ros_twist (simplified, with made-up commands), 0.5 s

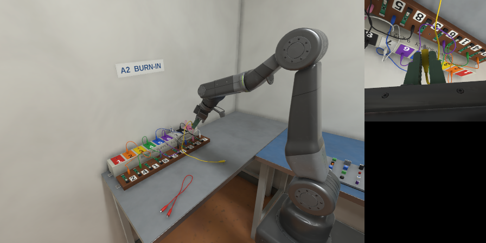R 607 4 1030, 49 21 -85, -58 80 -14, 11. Base. Camera 4 563 1406, 72 -57 -39, -64 -76 -7

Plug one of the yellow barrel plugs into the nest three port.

twist: {linear: {x: 0.179, y: 0.103, z: -0.171}, angular: {x: 0.34, y: -0.15, z: -0.09}}
gripper: {position: 0.000}
cmd_vel: {linear: {x: 0.000, y: 0.000}, angular: {z: 0.000}}
